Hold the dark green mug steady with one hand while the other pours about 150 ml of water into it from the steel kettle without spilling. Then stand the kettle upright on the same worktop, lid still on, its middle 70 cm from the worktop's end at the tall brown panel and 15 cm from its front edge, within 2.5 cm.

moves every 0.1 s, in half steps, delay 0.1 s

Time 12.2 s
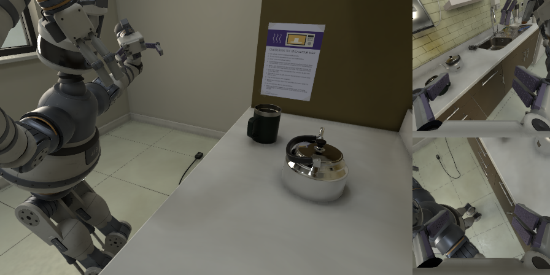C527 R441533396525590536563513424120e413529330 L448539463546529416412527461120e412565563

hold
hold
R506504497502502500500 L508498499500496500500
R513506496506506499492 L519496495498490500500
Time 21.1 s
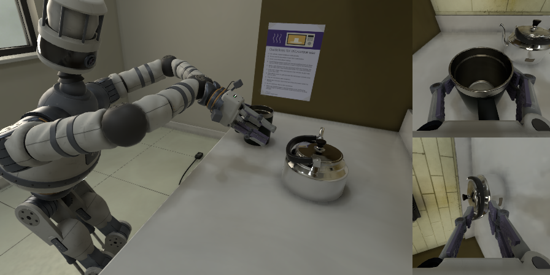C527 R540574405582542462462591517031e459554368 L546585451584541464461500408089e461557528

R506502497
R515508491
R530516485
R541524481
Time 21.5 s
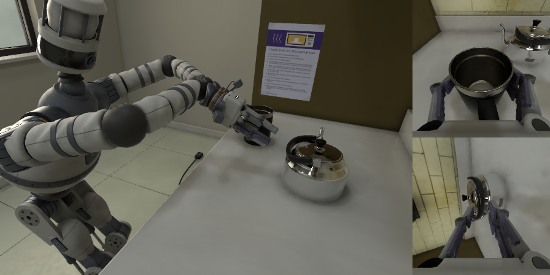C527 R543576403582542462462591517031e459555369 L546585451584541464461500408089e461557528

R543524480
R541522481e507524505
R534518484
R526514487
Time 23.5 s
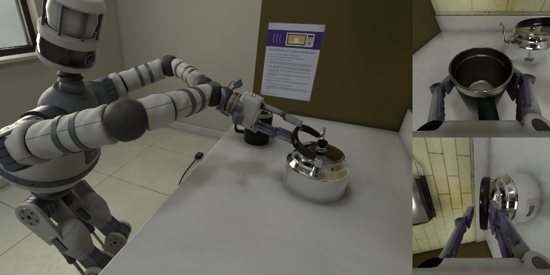C527 R556567397588523459479597509031e459552372 L546585451584541464461500408089e461557528

R539510481497500494500e505506517
R539506481e505508519
R526490487500500498500
R517470493499500496500
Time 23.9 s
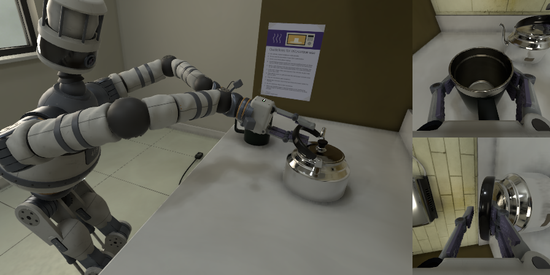C527 R563568394589520458482598508031e460553375 L546585451584541464461500408089e461557528

R513466494497500494500
R519464491497500492500
R524468488496500490500
R528470487496498490500e501498520
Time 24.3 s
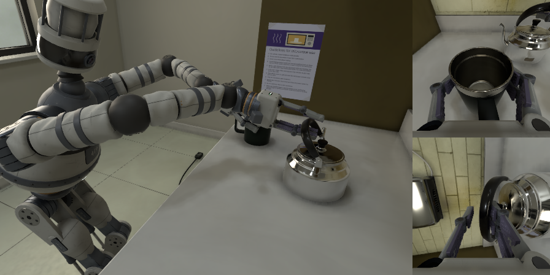C527 R567561392589515458487599506031e460552378 L546585451584541464461500408089e461557528

R530478485497498492500
R530484485497500494468
R522492488497500496500
R513498494
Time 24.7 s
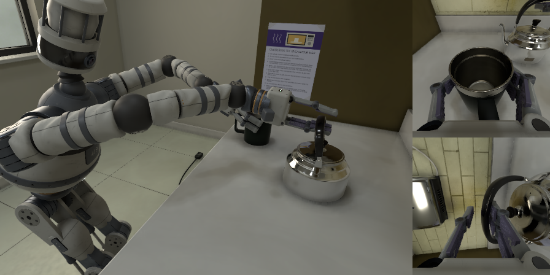C527 R573558390590511458490599505031e460554383 L546585451584541464461500408089e461557528

R506504497
R502506500
hold
hold
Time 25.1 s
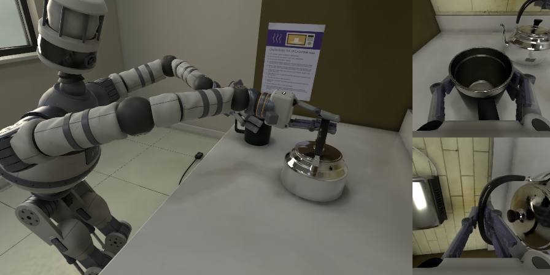C527 R574559389590510458491599504012e461555384 L547585451584541464461500408089e461557528

hold
hold
hold
hold
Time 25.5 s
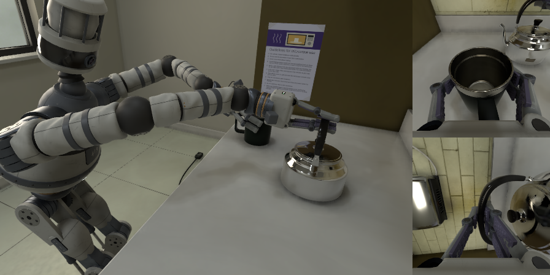C527 R574559389590510458490599504012e461555384 L547585451584541464461500408089e461557528

hold
R496488501
R494478501
R490464504500498498500
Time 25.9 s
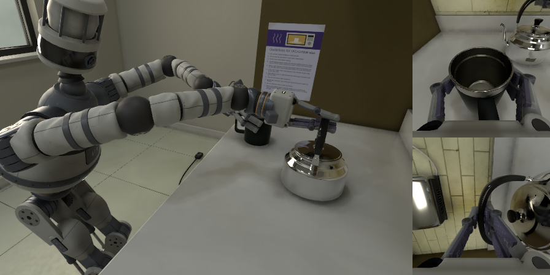C527 R573558389590510458491599504012e460554384 L547585451584541464461500408089e461557528

R487454508500494500500
R478452516500484500500
R469454522500474502500
R462464529500466502500
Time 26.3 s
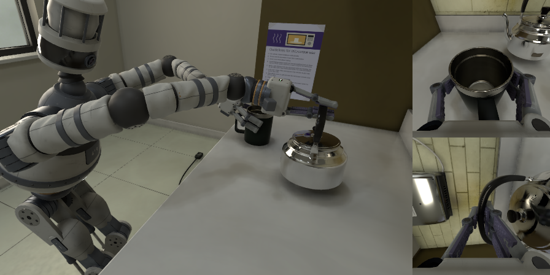C527 R570550392594510467490599503012e457547376 L547585451584541464461500408089e461557528

R459468532500460502500e469466412
R457470534500458502500
R457470534500458502500
R457470536498460502500
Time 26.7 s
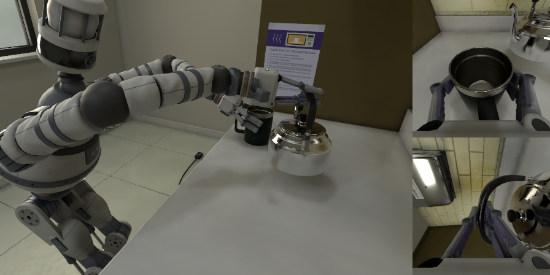C527 R562544398599512494488599500012e451541360 L547585451584541464461500408089e461557528

R460472539498460502500
R474474547494464501500
R488478559489468498500
R500482569483474495500
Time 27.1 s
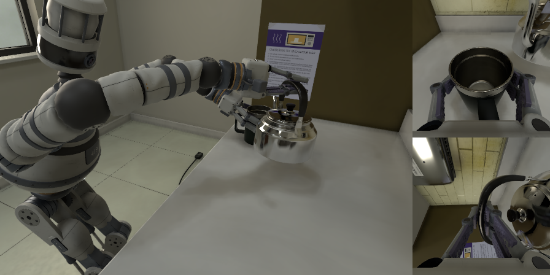C527 R556540407598513518488599493012e447538355 L546585451584541464461500408089e461557528

R504486570479480496500
R500488569475486494500
R493488564474492492500
R486488559472496493500
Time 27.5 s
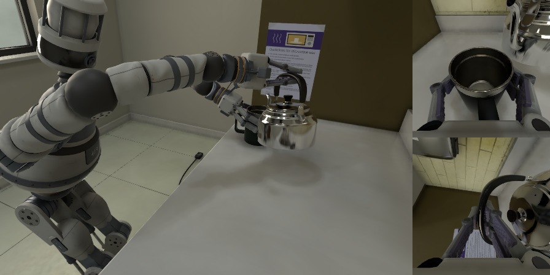C527 R557538421596513526493597477012e449535364 L547585451584541464461500408089e461557528

R484490549472498493500e502488534
R486490539472500493500e499490529
R489494530474500492500e498492525
R492494524476498492500e496488523
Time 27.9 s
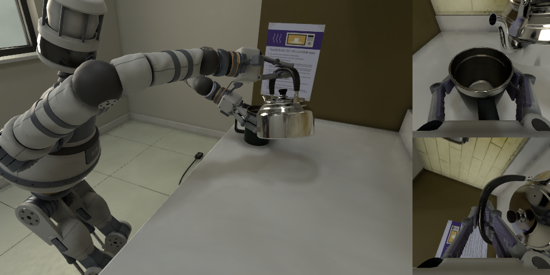C527 R555537429596513524498592460012e449533370 L547585451584541464461500408089e461557528

R491494520476498492500
R492494514481500493500
R493496509485500496500
R497496505491500497500
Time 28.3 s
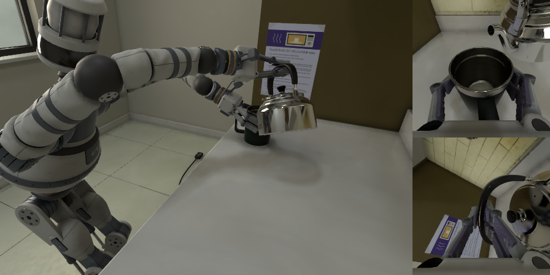C527 R553537432597512523501587450012e448531373 L547585451584540464461500408089e461557528

hold
hold
R498496498496500499500
hold
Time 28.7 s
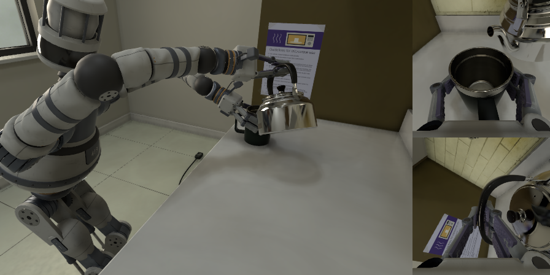C527 R553537432597512523502586449012e448531373 L547585451584541464461500408089e461557528

hold
R498496500
hold
hold
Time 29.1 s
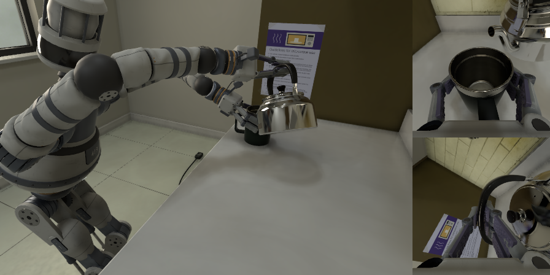C527 R554537432597512523502586449012e448531373 L547585451584541464461500408089e461557528

hold
R498496500494500499500
hold
hold
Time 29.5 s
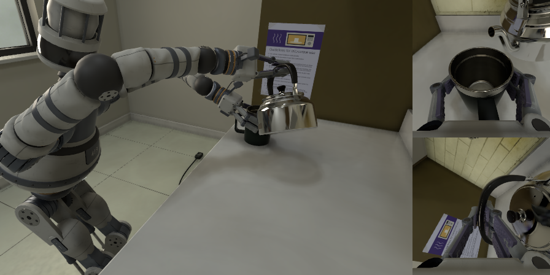C527 R554537432597512523501586448012e448531374 L547585451584541464461500408089e461557528

hold
hold
hold
hold
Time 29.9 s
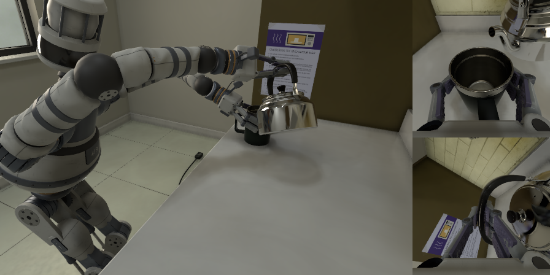C527 R554537432597512523501586448012e448531374 L547585451584541464461500408089e461557528

hold
hold
hold
hold
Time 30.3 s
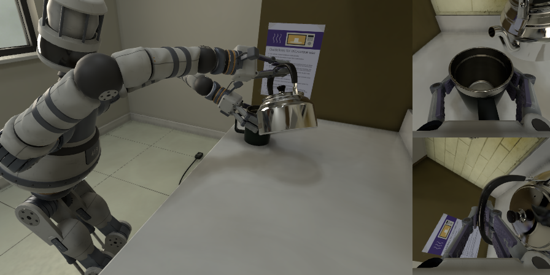C527 R554537432597512523501586448012e448531374 L547585451584541464461500408089e461557528

hold
hold
hold
hold
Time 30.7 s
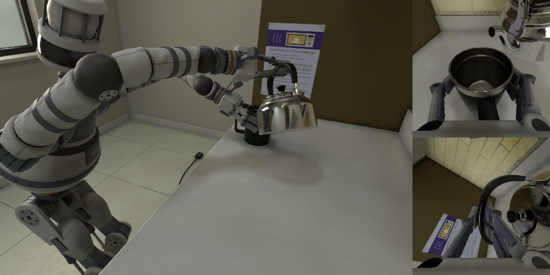C527 R554537432597512523501586448012e448531374 L547585451584541464461500408089e461557528

hold
hold
hold
hold
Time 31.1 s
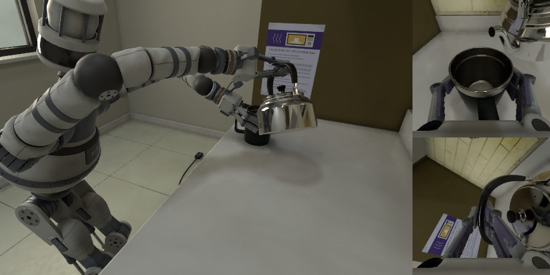C527 R554537432597512523501586448012e448531374 L547585451584541464461500408089e461557528

hold
hold
hold
hold
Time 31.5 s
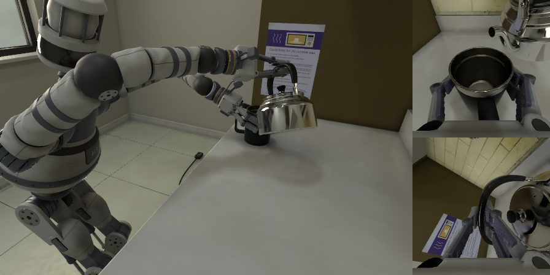C527 R554537432597512523501586448012e448531374 L547585451584541464461500408089e461557528

hold
hold
hold
hold
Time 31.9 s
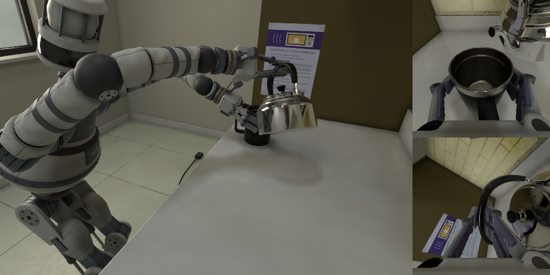C527 R554537432597512523501586448012e448531374 L547585451584541464461500408089e461557528

hold
hold
hold
hold
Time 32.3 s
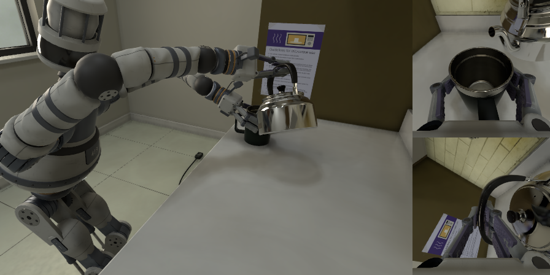C527 R554537432597512523501586448012e448531374 L547585451584541464461500408089e461557528

hold
hold
hold
hold
